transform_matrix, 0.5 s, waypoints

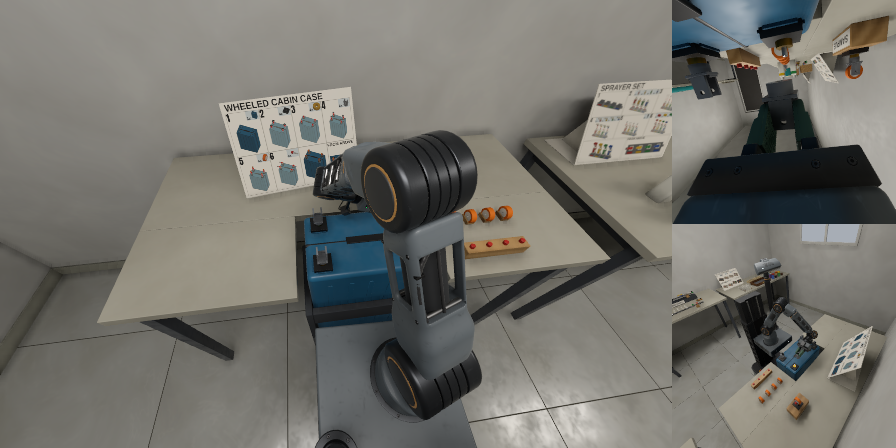R 461 -35 133, 3 -92 -38, 100 4 -1, 24. Base. Head -5 52. Camera 15 160 609, 61 -6 -79, -9 -100 0
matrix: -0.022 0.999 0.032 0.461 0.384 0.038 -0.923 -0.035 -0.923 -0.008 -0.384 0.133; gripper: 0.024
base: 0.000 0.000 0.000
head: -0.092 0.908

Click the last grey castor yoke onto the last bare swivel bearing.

matrix: -0.009 1.000 0.002 0.463 0.384 0.006 -0.923 -0.058 -0.923 -0.008 -0.384 0.133; gripper: 0.000
base: 0.000 0.000 -0.001
head: -0.094 0.908
